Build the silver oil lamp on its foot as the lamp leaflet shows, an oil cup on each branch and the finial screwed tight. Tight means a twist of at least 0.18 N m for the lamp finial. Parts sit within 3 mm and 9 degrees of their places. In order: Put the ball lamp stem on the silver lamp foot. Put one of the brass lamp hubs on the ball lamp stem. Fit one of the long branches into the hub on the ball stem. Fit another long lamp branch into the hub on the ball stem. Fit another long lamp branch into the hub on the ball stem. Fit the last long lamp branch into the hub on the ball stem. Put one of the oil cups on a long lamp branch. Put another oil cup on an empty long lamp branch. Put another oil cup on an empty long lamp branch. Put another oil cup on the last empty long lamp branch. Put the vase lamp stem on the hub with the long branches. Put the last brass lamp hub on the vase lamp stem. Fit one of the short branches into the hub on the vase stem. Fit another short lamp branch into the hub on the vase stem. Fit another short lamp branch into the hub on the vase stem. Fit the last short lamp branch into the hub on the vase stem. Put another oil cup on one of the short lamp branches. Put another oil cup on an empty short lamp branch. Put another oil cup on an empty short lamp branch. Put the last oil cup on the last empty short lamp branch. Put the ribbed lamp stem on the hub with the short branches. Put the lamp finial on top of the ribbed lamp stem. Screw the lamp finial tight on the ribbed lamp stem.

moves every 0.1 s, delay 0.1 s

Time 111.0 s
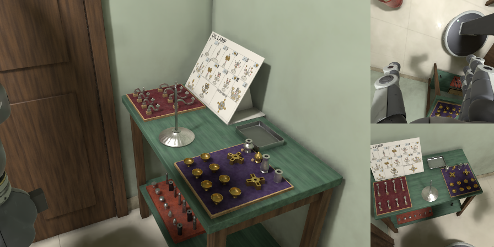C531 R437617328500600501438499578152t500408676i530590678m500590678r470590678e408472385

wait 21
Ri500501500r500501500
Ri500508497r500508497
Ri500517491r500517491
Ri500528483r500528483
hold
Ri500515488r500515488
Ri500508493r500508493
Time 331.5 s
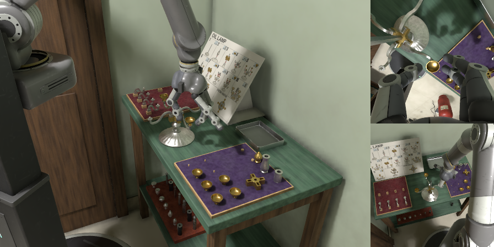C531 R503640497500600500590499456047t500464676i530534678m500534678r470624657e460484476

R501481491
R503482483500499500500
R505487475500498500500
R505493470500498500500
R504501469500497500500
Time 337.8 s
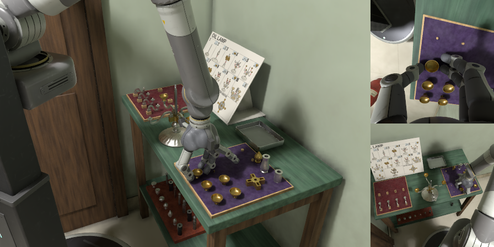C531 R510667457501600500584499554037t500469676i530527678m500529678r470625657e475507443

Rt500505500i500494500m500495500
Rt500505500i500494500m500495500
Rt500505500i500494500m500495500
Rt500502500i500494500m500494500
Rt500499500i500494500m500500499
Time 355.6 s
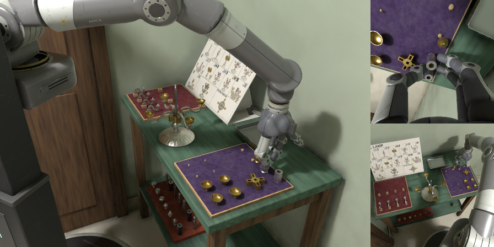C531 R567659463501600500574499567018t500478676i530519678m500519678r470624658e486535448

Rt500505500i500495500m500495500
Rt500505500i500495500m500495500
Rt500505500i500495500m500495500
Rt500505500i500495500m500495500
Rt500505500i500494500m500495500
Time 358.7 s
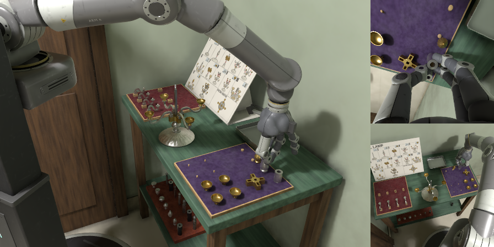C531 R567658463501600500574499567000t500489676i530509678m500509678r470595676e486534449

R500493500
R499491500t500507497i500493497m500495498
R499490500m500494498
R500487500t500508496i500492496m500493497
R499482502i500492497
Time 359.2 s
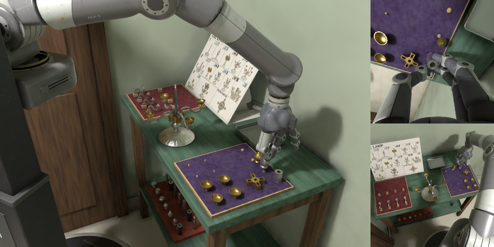C531 R566654463501600500574499567000t500489676i530509678m500508678r470595676e485531448

R495476506500499500500
R490473510
R485471514500499500500
R482472516500498501500e489471500
R481473516500498501500
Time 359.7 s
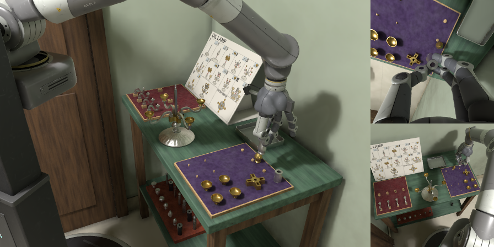C531 R563641467502600500573499568000t500489675i530508678m500508677r470595676e482518449

R480474516500498501500
R480474516
R479475517500498501500
R478478518
R478480519500498501500
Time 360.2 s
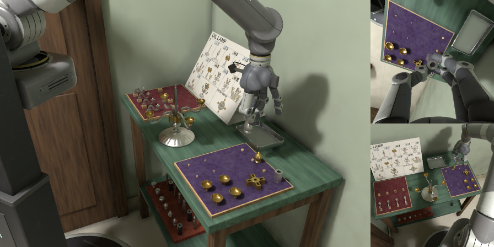C531 R552627476501600500570499571000t500489675i530508678m500508677r470595676e474502450

R477481520
R475481520500499501500
R474481518500499501500
R474481518500498501500e483480502
R474481519
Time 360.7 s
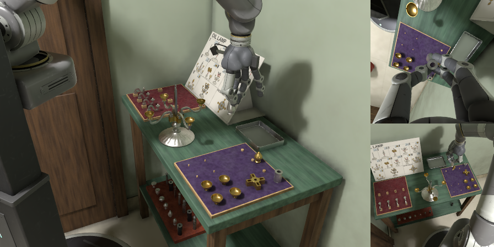C531 R538616486501600500568499573000t500489675i530508678m500508677r470595676e465489455

R475480519500499500500
R475479519500498500500
R476479518500498501500
R476480518
R475482519500499501500
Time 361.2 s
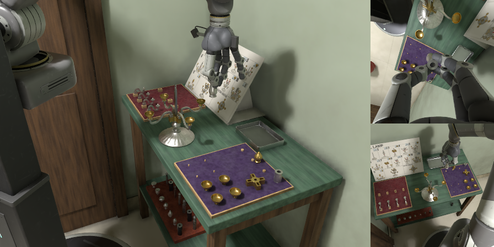C531 R524605497502600500566499575000t500489675i530508678m500508677r470595676e455478458

R473487520500498501500
R471492520
R471497520
R471498521500499500500e488492506
R469499522
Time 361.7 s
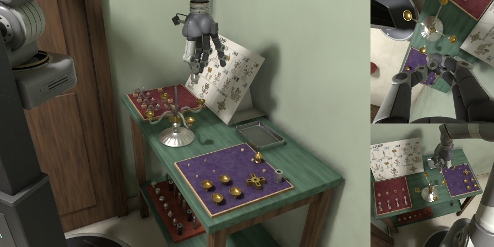C531 R508599509501600500564499577000t500489675i530508678m500508677r470595676e444470463

R469500521500499501500
R474504519
R480508515
R489510509
R496509503501500500500
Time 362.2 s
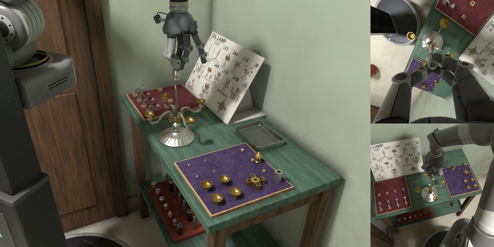C531 R495601519501600500563500577000t500489675i530508678m500508677r470595676e441468467

hold
R500501500
hold
hold
hold
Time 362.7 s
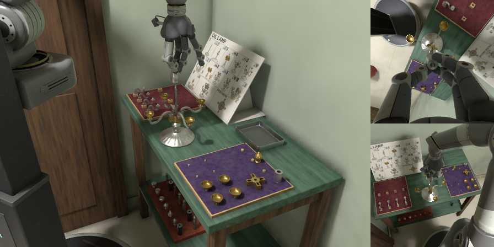C531 R494604520501600500563499577000t500489675i530508678m500508677r470595676e442469468

hold
R500500499
R501500499501500500500
R501501499503500500500
R501501498504500500500
R501501498503500500500
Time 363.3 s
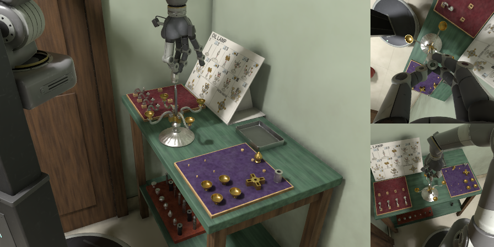C531 R494604519501600503563497577000t500489675i530508678m500508677r470595676e442469467

R500502499503500499500
R500502499503500499500
R501501498503500500500
R501502499503500500500
R500504500
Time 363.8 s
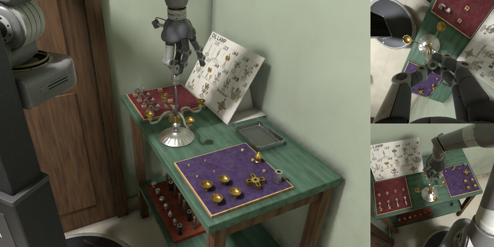C531 R494605518502600509563492577000t500489675i530508678m500508677r470595676e442469464

R499505500
R499505500
R500505499
R500505499
R500505500
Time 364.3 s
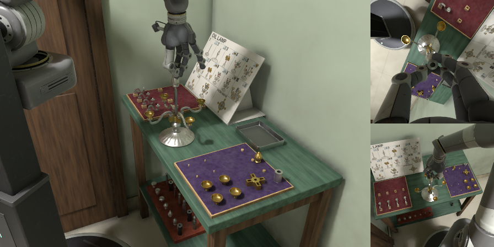C531 R494608518502600510563491577000t500489675i530508678m500508677r470595676e443470463

R500504501
R500502500
R500501500
R500501500t500507497i500492496
hold
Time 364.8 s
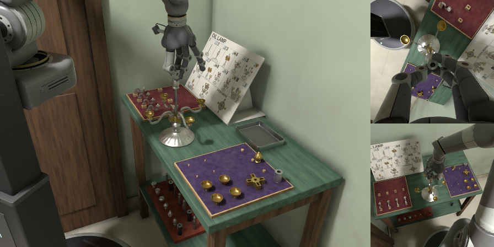C531 R494610519502600510563491577000t500489675i530508678m500508677r470595676e445470464

hold
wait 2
R500500500
R500501500
R500502500
R500502500
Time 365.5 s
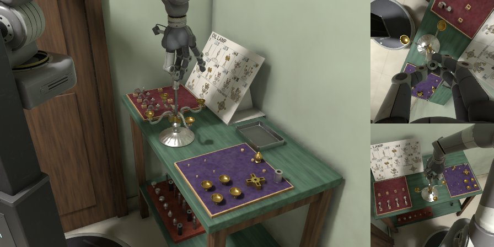C531 R495610519502600510563491577000t500489675i530507677m500508677r470595676e445471464

R500501500
R500501500
R500501499
R500501499
R500501499
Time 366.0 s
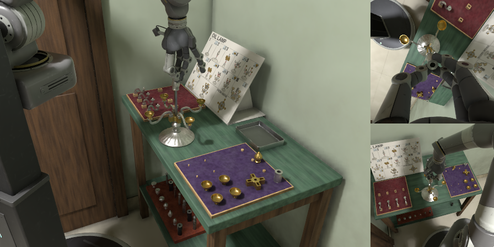C531 R495611518502600510563491577000t500489675i530507677m500508677r470595676e446471464

R499502500
hold
R500501500
hold
R500501500
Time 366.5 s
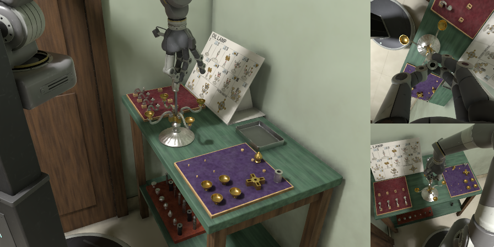C531 R495612518502600510563491577000t500489675i530507677m500508677r470595676e446471464

R500501500
R500501500
R500501500
hold
hold
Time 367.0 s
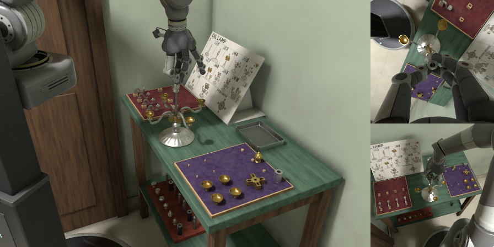C531 R495613518502600510563491577000t500489675i530507677m500508677r470595676e447472464

hold
R500502500500501500500
R500504500500503500500
R499505500500504500500
R499505500500504500500
R499505499500504500500
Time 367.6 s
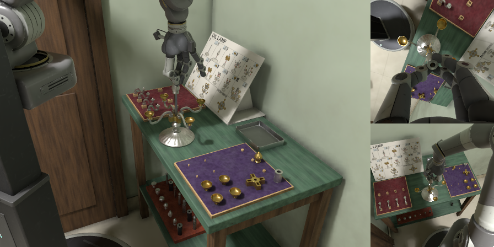C531 R494615518502600509567491573000t500489675i530507677m500508677r470595676e448472466

R500505499500504500500
R500505500500503500500
R499505500500503500500
R499505500500504500500
R500505499500504500500
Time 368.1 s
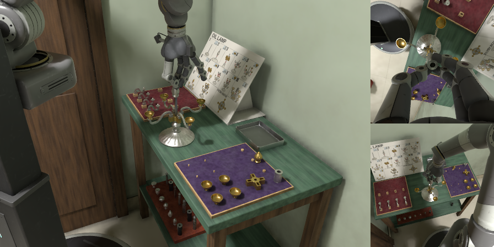C531 R494618518503600509572492569000t500489675i530507677m500508677r470595676e449473467

R500505499500504500500
R499505500500504500500
R499505500500504500500
R499505500500503500500
R499505499500503500500
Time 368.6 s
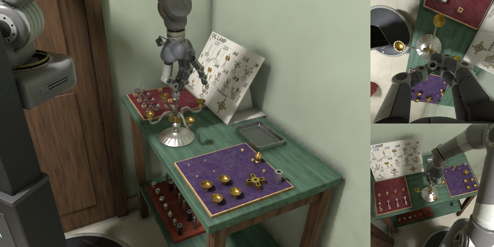C531 R494622518503600509577492563000t500489675i530507677m500508677r470595676e450474469

R499505499500504500500
R499505500500504500500
R500505500500504500500
R500505500500504500500
R499505499500503500500
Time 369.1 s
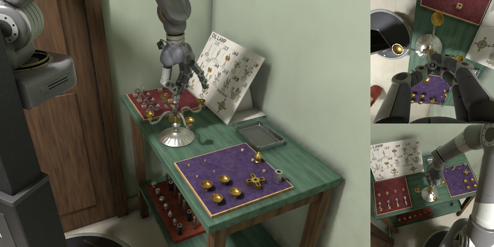C531 R494624518504600509581492558000t500489675i530507677m500508677r470595676e451475471

R499505499500503500500
R500505500500504500500
R500505500500504500500
R499505500500504499500
R499505500
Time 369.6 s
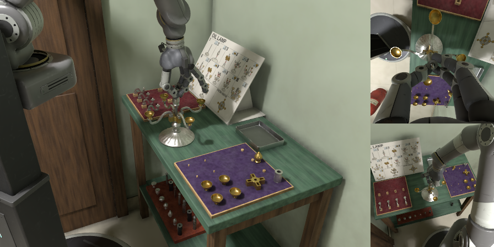C531 R494627518504600508585492552000t500489675i530507677m500508677r470595676e453477473

R500505500
R501505500
R501505500
R500505500
R500505500
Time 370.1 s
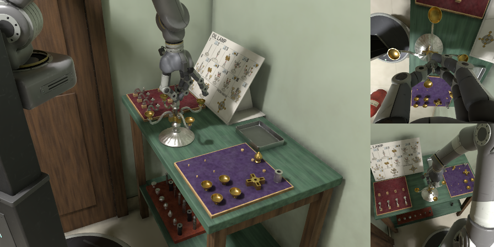C531 R494631518505600508586491551000t500489675i530507677m500508677r470595676e454478475

R500506500
R500506500
R500505500
R500504500
R500505500
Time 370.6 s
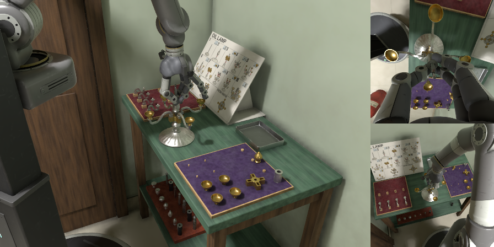C531 R494634518505600508586491551000t500489675i530507677m500508677r470595676e456480476

R500506500
R500506500
R500505500
R500503499
R500502499
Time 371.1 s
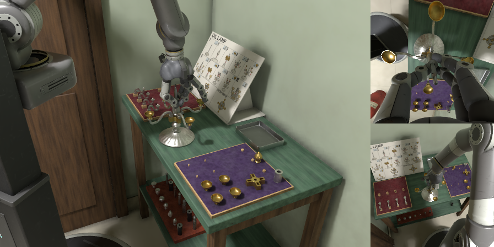C531 R494637518505600508586491551000t500489675i530507677m500508677r470595676e458482478

R500502500
hold
R500501500
R500502500
hold
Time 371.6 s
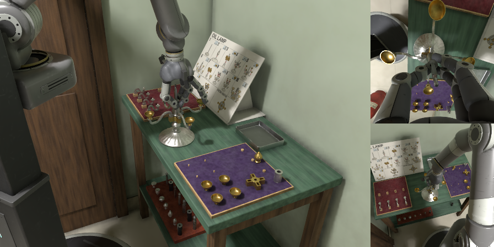C531 R494638518505600508586491551000t500489675i530507677m500508677r470595676e458482478

hold
R500500500
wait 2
Rt500504499i500496499m500497499
Rt500501500i500499500m500499500
Rt500499500i500501500m500501500
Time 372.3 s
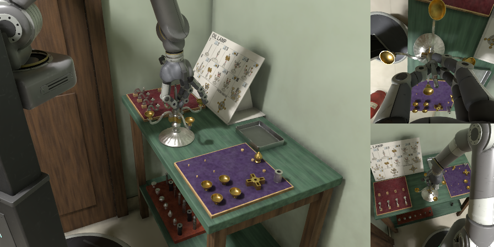C531 R494638518505600508586491551000t500489675i530507677m500508677r470595676e458482478

Rt500497500i500503500m500503500
Rt500496499i500504499m500504499
Rt500493500i500508500m500508500r500507497
Rt500482500i500518500m500516501r500517491
Rt500480501i500521501m500519501r500521487
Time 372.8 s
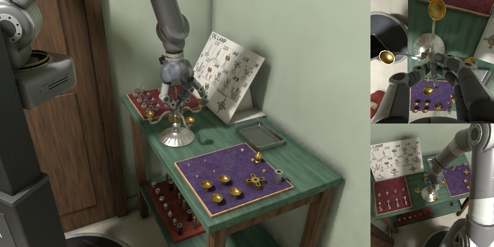C531 R494638518505600508586491551009t500483675i530514677m500515677r470599675e458482478

Rt500485500i500515500r500518487
Rt500493500i500507500m500508500r500511491
Ri500502500r500508493
Rt500499500r500505496
Rm500501500r500504497
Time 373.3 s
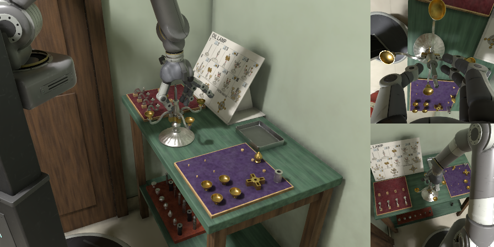C531 R494638518505600508586491551043t500466676i530532678m500532678r470622659e458482478

hold
hold
R500492500
R500481500
R500470498498501501500
R502464496496502502500
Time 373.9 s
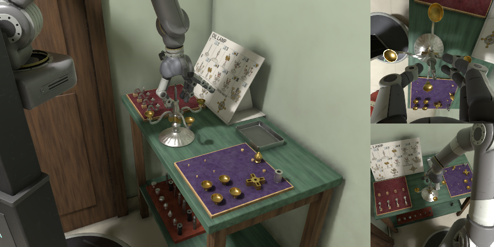C531 R494633518505600508586492551044t500465676i530532678m500532678r470625657e456480477

R507462494494503502500
R512464491492505503500
R518472484495510503500
R523481477500514502500
R526492471502516502500
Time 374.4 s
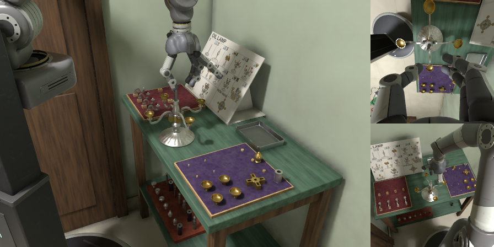C531 R500615512502600499592499540044t500465676i530532678m500532678r470625657e446472474

R527501470501516501500
R527509471500515500500e515511488
R527513471500515500500
R527515469500516500500
R527515470500516500500
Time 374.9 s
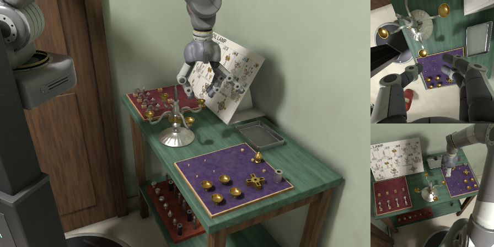C531 R516618494500600500600500508044t500465676i530532678m500532678r470625657e455478466

R527515471500515499500
R527515472499515499500
R525518472500513499500
R523521473500511499500
R521521473500511500500
